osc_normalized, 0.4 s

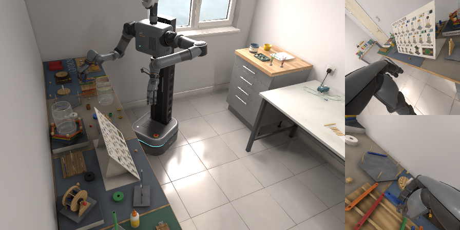R 517 -367 97, 1 0 -100, 89 -46 1, 4, tips 17 36 123, 24 57 125, 6 57 124, -14 43 57. L 539 341 207, 0 1 -100, -87 -50 -1, 96, tips 17 13 122, 29 -106 123, 6 -107 125, -18 -107 121. Base. Camera 1679 1178 1143, -69 -40 -61, -53 84 6

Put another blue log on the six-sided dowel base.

[0.000, 0.000, 0.000, 0.000, 0.000, 0.000, 1.00, 0.000, 0.000, 0.000, 0.000, 0.000, 0.000, 0.000, 0.000, 0.000, 0.000, 0.000, 0.000, 0.000, 0.000, 0.000, 0.000, 0.000, 0.000, -1.00, 0.000, 0.000, 0.000, 0.000, 0.000, 0.000, 0.000, 0.000, 0.000, 0.000, 0.000, 0.000, 0.596, 0.000, 0.002]
